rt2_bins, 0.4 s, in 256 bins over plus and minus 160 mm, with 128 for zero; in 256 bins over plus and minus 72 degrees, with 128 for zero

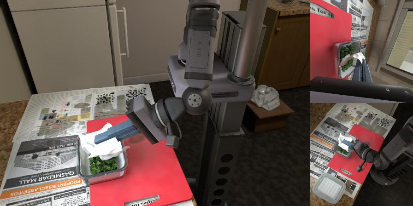R 396 352 107, 88 -9 -47, 48 7 88, 2. Camera 303 845 570, -8 -81 -58, -99 11 0

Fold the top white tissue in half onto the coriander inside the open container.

0 133 125 123 126 124 127 247
